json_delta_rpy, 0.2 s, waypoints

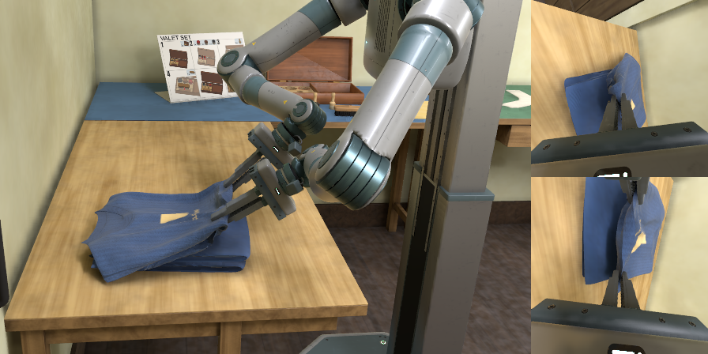R 462 -1 114, 70 -6 -71, 71 -6 70, 7. L 503 167 100, 83 -7 -55, 55 -5 84, 8. Base. Camera 604 1425 710, -15 -92 -37, -99 14 5

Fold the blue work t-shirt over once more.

{"right": {"position": {"x": 25.5, "y": -2.4, "z": 27.8}, "rotation": {"roll": -0.1, "pitch": -0.4, "yaw": 0.8}, "grip": 0.04}, "left": {"position": {"x": 16.1, "y": -2.7, "z": 24.8}, "rotation": {"roll": -0.1, "pitch": 2.4, "yaw": -0.8}, "grip": 0.05}}
